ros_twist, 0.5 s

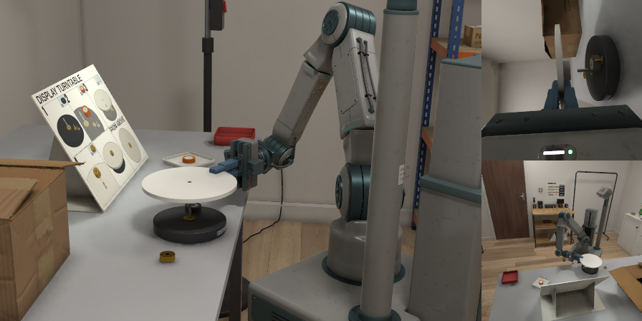R 394 101 104, -12 99 -1, 0 -1 -100, 8. Base. Camera -662 1036 580, 69 -66 -30, -69 -73 2

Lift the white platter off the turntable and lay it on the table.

twist: {linear: {x: 0.020, y: -0.019, z: -0.001}, angular: {x: -0.05, y: 0.01, z: -0.14}}
gripper: {position: 0.000}
cmd_vel: {linear: {x: 0.000, y: 0.000}, angular: {z: 0.000}}
